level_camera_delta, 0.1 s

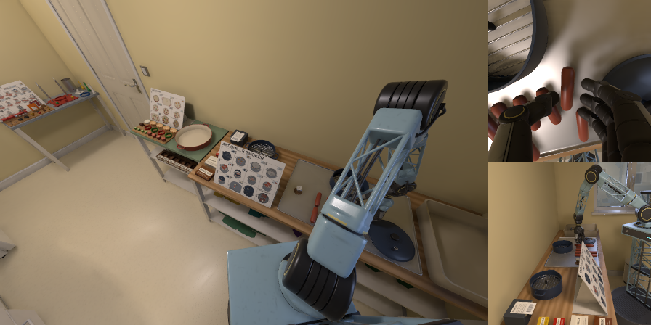R 688 870 419, -1 100 0, 63 0 -77, 38, tips 0 -31 176, 30 29 178, 0 30 178, -30 29 178. Base. Camera 932, 0 74 67, 100 0 0

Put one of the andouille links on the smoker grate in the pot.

R500523501500500500501t500499500i500501500m500501500r500501500 B500500500
